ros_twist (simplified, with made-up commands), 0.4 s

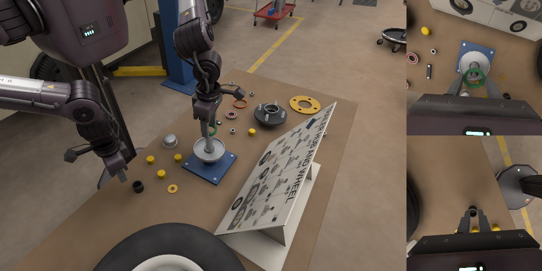R 399 -264 96, 0 1 -100, -92 40 0, 19. L 562 -17 176, 0 0 -100, 17 -98 0, 50. Base. Camera 846 -454 664, -41 58 -71, 84 55 -4

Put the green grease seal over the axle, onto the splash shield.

right_twist: {linear: {x: 0.000, y: 0.000, z: 0.000}, angular: {x: 0.00, y: 0.00, z: 0.00}}
right_gripper: {position: 0.019}
left_twist: {linear: {x: 0.000, y: -0.001, z: -0.100}, angular: {x: 0.00, y: 0.00, z: 0.00}}
left_gripper: {position: 0.039}
cmd_vel: {linear: {x: 0.000, y: 0.000}, angular: {z: 0.000}}
